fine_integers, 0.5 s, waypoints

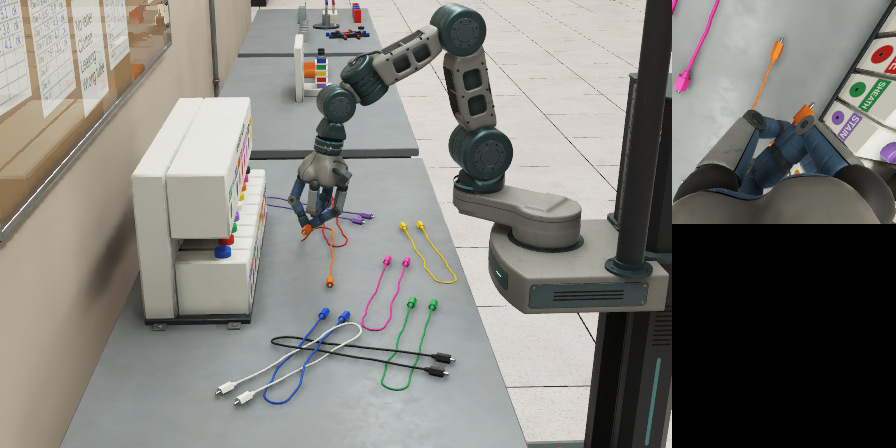R 545 -34 102, 18 6 -98, 91 -39 14, 0, tips 0 4 148, -23 0 94, 0 19 156, 14 0 121. Base. Camera 565 1698 789, -3 -93 -37, -100 4 -1
54508,-3390,10206,25608,17125,2855,0,0,422,14792,-2284,0,9431,0,1933,15565,1426,0,12082,0,0,0

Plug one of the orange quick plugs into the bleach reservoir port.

55336,-12914,13326,30304,5568,3554,0,0,661,14741,-2351,0,9861,0,604,14897,2220,0,10492,1,0,-2
